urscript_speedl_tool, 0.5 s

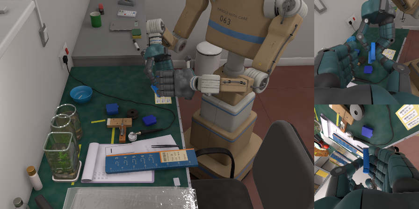R 5 863 1198, 5 78 -62, 75 38 54, 12, tips 0 -22 179, 43 16 183, 14 16 183, -14 16 183, -43 16 183. L 46 811 1115, -62 44 65, 78 28 56, 56, tips 0 43 180, 43 -39 183, 14 -39 183, -14 -39 183, -43 -39 183. Camera 1075, 0 65 76, 100 0 0

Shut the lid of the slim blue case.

speedl(in_tool([0.001, 0.000, 0.000, 0.00, 0.00, 0.00]), a=5) # right
rq_move(255) # right
set_thumb([0.000, 0.002, -0.002]) # right
set_index([0.000, 0.000, 0.000]) # right
set_middle([0.000, 0.000, 0.000]) # right
set_ring([0.000, 0.000, 0.000]) # right
set_little([0.000, 0.000, 0.000]) # right
speedl(in_tool([-0.019, -0.007, -0.045, 0.00, 0.00, 0.00]), a=5) # left
rq_move(164) # left
set_thumb([0.000, 0.000, 0.000]) # left
set_index([0.000, 0.000, 0.000]) # left
set_middle([0.000, 0.000, 0.000]) # left
set_ring([0.000, 0.000, 0.000]) # left
set_little([0.000, 0.000, 0.000]) # left
